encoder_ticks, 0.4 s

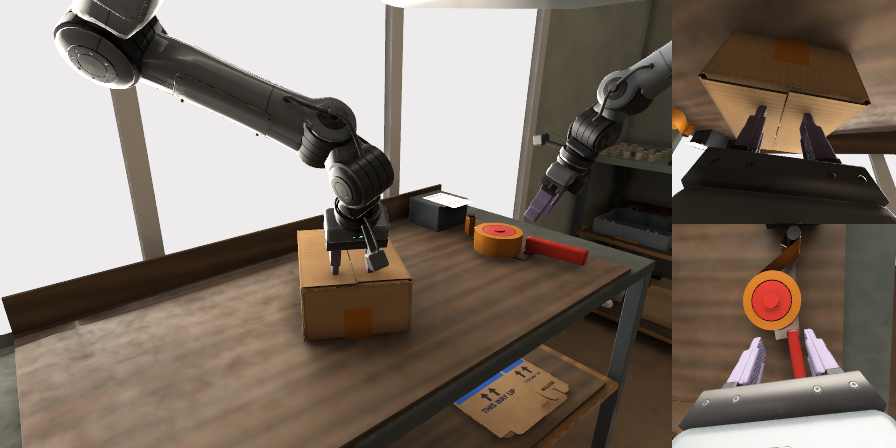R joints 39 74 -80 94 -26 -7 -108, 431 -430 987, 37 21 -91, 45 -89 -2, 56. L joints 61 26 -120 115 -35 -68 141, 321 59 992, 49 -11 -86, 22 97 0, 48. Torso joints 678. Base. Camera -332 300 1325, 89 -29 -35, -32 -95 -3
2488,2892,1133,3118,1752,1970,820,56,2741,2340,682,3354,1648,1271,3655,48,678,0,0,2048

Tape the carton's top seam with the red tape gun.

2487,2891,1132,3097,1757,1982,797,56,2742,2336,676,3347,1654,1279,3652,48,678,0,0,2048
